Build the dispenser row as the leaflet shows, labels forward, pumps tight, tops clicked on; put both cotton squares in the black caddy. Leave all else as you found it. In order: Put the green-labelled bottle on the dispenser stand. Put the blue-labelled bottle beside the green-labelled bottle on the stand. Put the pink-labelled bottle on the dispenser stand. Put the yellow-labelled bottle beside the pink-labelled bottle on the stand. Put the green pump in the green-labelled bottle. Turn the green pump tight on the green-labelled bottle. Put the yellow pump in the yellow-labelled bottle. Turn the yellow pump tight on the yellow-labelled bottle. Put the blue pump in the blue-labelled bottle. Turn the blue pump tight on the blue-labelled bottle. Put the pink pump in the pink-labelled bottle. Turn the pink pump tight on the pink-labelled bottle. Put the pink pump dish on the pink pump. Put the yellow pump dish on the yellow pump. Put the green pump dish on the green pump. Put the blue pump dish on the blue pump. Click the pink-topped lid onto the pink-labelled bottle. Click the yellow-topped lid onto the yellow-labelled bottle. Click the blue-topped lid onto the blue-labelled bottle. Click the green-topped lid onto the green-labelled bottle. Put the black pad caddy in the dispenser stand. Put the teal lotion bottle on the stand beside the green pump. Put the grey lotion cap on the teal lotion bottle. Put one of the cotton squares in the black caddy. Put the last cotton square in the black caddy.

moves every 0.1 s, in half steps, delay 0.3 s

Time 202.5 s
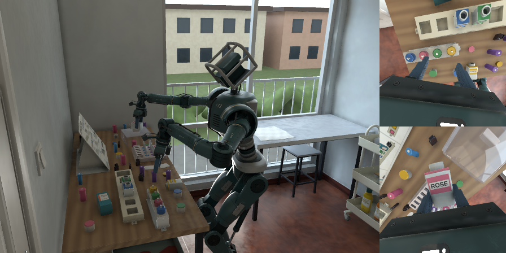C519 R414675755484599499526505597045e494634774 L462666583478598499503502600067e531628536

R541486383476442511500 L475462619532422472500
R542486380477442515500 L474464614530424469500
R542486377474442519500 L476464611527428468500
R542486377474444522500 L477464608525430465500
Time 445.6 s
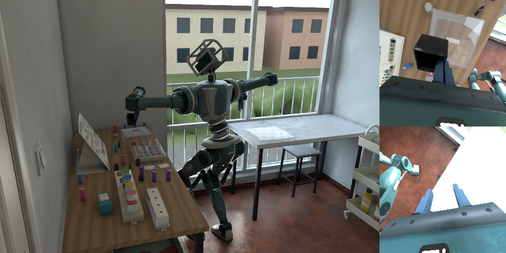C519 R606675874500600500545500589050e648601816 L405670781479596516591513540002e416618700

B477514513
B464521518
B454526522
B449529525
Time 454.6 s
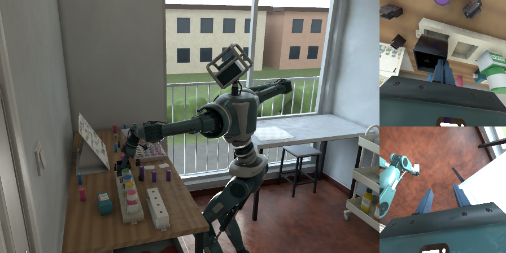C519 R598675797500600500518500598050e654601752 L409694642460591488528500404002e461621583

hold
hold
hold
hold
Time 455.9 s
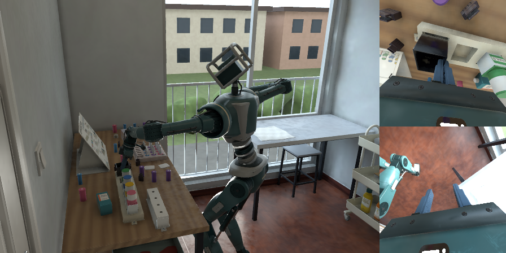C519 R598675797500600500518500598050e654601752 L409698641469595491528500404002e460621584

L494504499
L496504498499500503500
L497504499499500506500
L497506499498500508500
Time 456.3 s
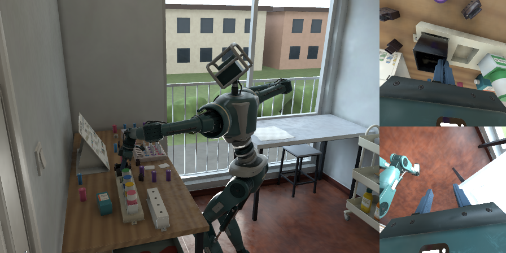C519 R598675797500600500518500598050e654601752 L408700641470595491528500404002e460622584

L499510498498500511500
L499510498496500512500
L502510499496500512500
L502514499498500511500
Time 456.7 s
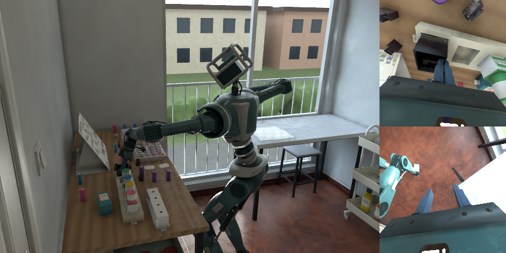C519 R598675797500600500518500598050e654601752 L408700641468594491528500404002e460622584

L502520499498500508500
L500518500
L498514501
hold
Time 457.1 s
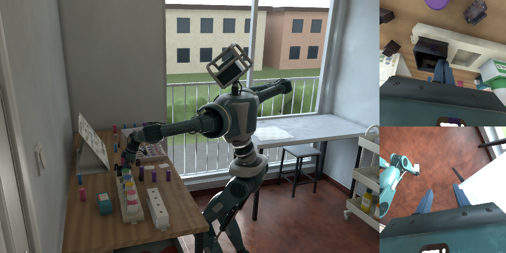C519 R598675797500600500518500598050e654601752 L409703641460591489528500404002e460623584

L499504498
hold
hold
L499502498500500500511
hold
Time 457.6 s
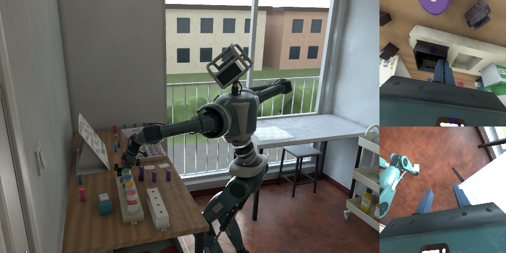C519 R598675797500600500518500598050e654601752 L409706641459591489528500404002e459625585

hold
hold
L501500502
hold
hold
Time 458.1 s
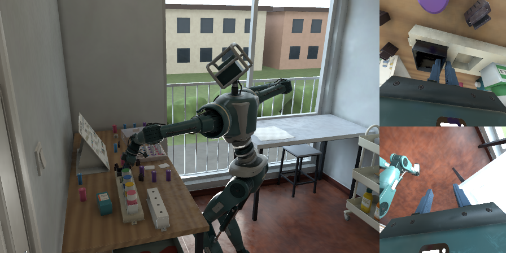C519 R597675797500600500518500598050e654601752 L409706641459591489528500404013e459625585

hold
L500490500
L500476500500498500500
L500460496503490501500
L499450491510480501540
L499450479520460501540
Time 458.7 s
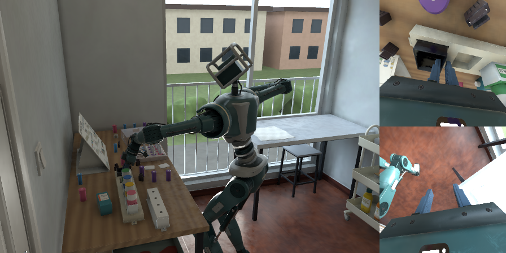C519 R598675797500600500518500598050e654601752 L409704641459591489528500404013e459624585

L498456468530442502540
L496460460537426502540
L496462457539416501540
L498462456540412500500e525490465
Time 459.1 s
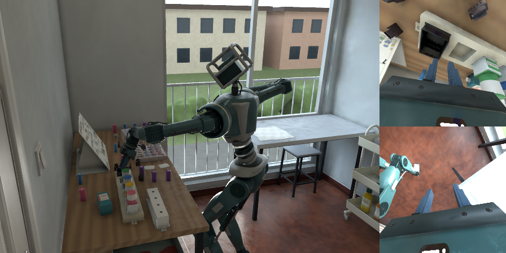C519 R598675797500600500518500598050e654601752 L409694638461591489549511413030e462622581

L497460454539410498500
L495460456537410498500
L497464454537410498500
L497472452536410496500
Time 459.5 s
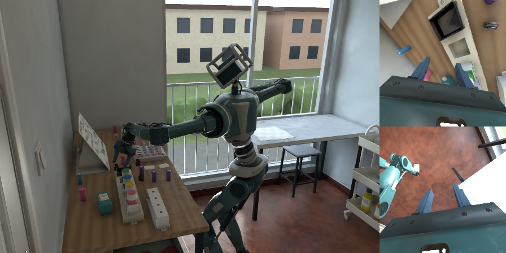C519 R598675797500600500518500598050e654601752 L408686629466594494589530465066e468621572

L495480448534408494500
L493490445532406494500
L495498441532408494500
L495500441529412493500
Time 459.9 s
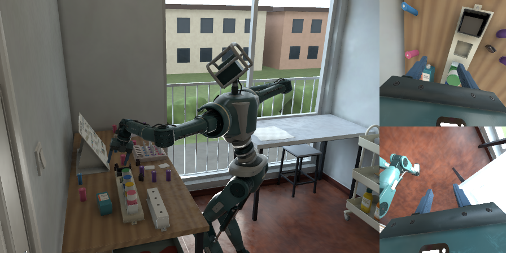C519 R598675797500600500518500598050e654600752 L407678619471596498589528537074e474620565

L495500444526414493500
L495500444525412491500
L494502442527408490500
L494504442526406488500
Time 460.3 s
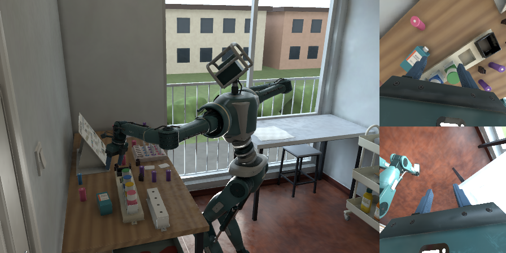C519 R598675797500600500518500598050e654600752 L406677606476597502544509589074e479620561

L495510444525408486500
L495520448522408486500
L496528453522406486500
L495534456521406484500
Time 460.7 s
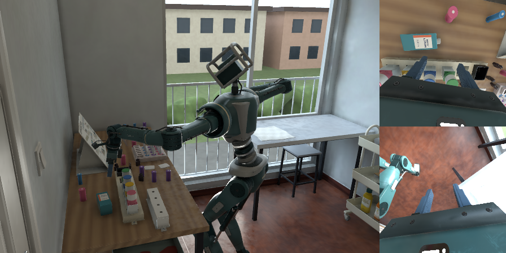C519 R598675797500600500518500598050e654600752 L404678593481598506476490597074e483620558

L497538454520406483500
L496540457517406482500
L496538457514406481500
L496536460514412481500
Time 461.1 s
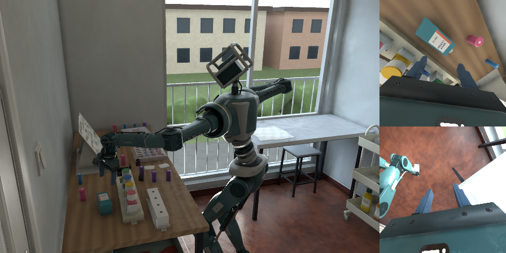C519 R598675797500600500518500598050e654600752 L403685583487599511418483555074e483620558

L496532464512422482500
L498526471508440487500
L498518478503460491500
L499510487501480494500
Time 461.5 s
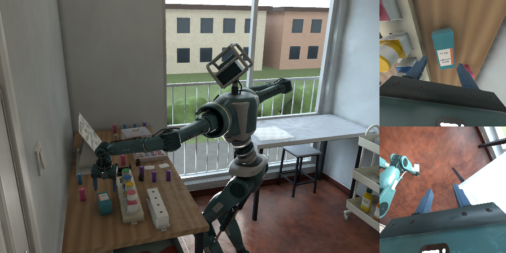C519 R598675797500600500518500598050e654600752 L403693574492599515401494489074e481622559

hold
L501502497
L499500498501500502500
hold
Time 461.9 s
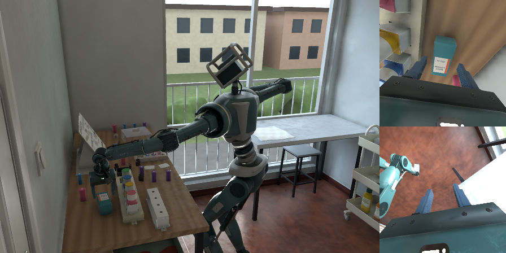C519 R598675797500600500518500598050e654600752 L402696570494599516407500464074e478623561

L500500500500500500500
hold
L501508502500498500500
L501518502500494500500
L501530502500494500500
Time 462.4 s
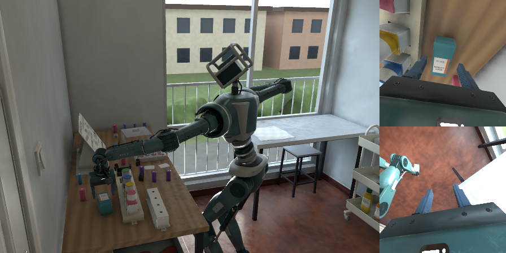C519 R598675797500600500518500598050e654600752 L402697569494598516407500464074e479623561

L498538504500494500500
L498538504
L499534506
L498534504
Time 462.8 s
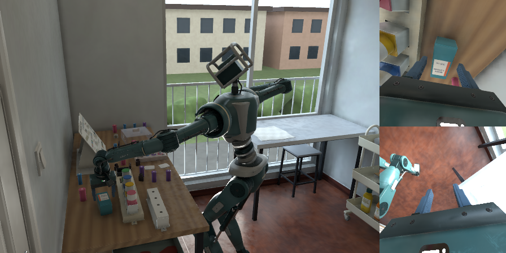C519 R598675797500600500518500598050e654600752 L402700570493598516408500461074e478624562

L496534505
L496526505
L499516503
hold
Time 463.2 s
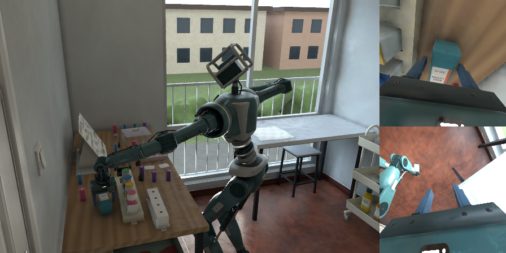C519 R598675797500600500518500598050e654600752 L402707571493598516409500459074e476627564

L500502500
hold
L500500500
L500500500498500501464
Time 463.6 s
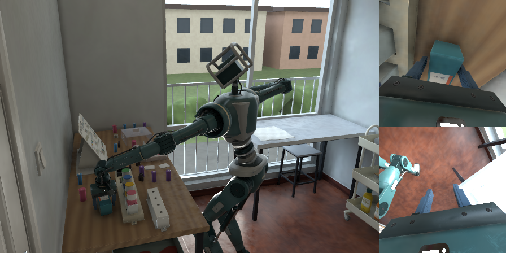C519 R598675797500600500518500598050e654600752 L402712571493598516409500459074e475628565

hold
hold
hold
hold
hold
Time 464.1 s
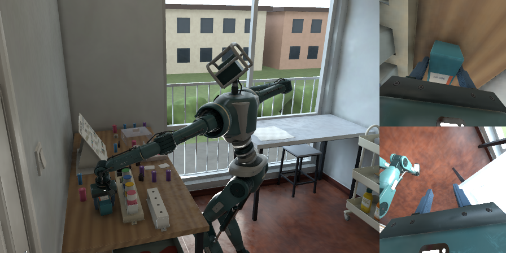C519 R598675797500600500518500598050e654600752 L402712571493599515409499459061e475628565

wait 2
L500490500
L500478500
L500456500
L500434500
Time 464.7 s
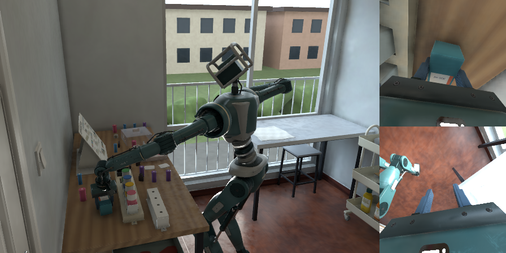C519 R598675797500600500518500598050e654600752 L402712571493599515409500459054e475628565

L502412499502500499500
L503400501
L503394501
L500390500
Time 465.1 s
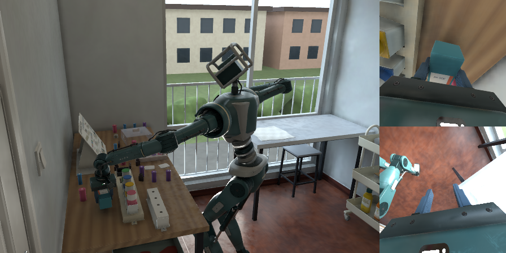C519 R597675797500600500518500598050e654600752 L402702571493599515409499460054e477625563

L500390500
L501396502
L501422502
L501450502
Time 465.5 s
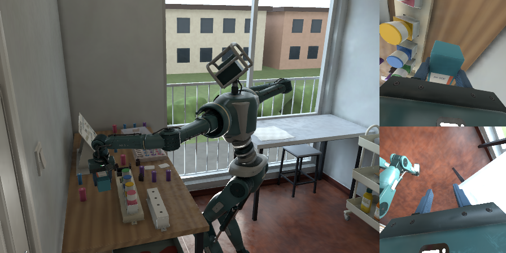C519 R598675797500600500518500598050e654600752 L402678571493599516409500459054e481621559

L501476502
L500492500
hold
hold
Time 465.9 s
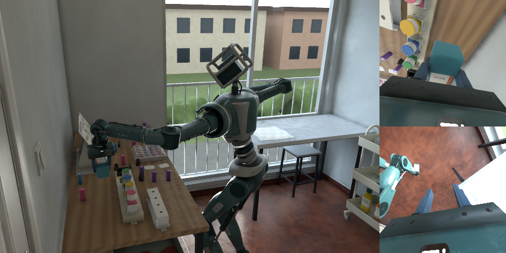C519 R597675797500600500518500598050e654600752 L402664571493599515409500459054e480619560

hold
B501498504
B501496510
B501494518
B500492525
B501490532
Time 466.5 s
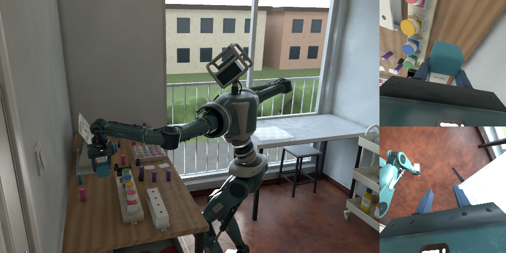C519 R597675797500600500518500598050e654600753 L402664571493599516409500459054e481619560

B501487538
B502485545
B502483551
B503481557
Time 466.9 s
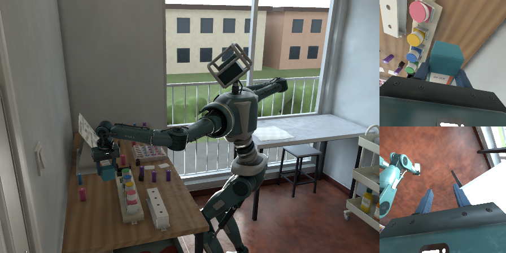C519 R589675802500600500511500599050e649600762 L411664562492599515412500453054e490619557

B503479562
B503478567
B503477571
B503476574
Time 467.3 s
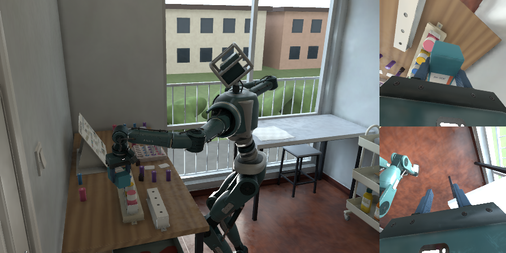C519 R570675811500600500496500600050e636600780 L430664546490599514420500440054e510619553

B504475577
B504474580
B504473582
B504472584
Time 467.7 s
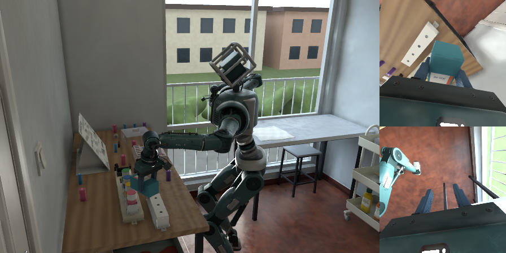C519 R543675817500600500475500597050e613600801 L462664529487599511435500424054e538619553

B505472584
B505473583
B504473583
B504473581
